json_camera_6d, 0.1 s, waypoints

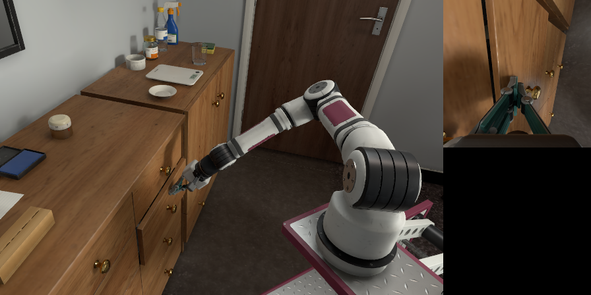R -166 151 1184, -69 50 53, 68 69 23, 0. Camera 1406, 7 -83 -56
{"arm": {"position": [-0.166, 0.151, 1.184], "rotation": [0.250, -0.520, 0.817, 0.682, 0.693, 0.233], "gripper": 0.000}}

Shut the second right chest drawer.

{"arm": {"position": [-0.171, 0.149, 1.184], "rotation": [0.249, -0.518, 0.819, 0.673, 0.700, 0.239], "gripper": 0.000}}
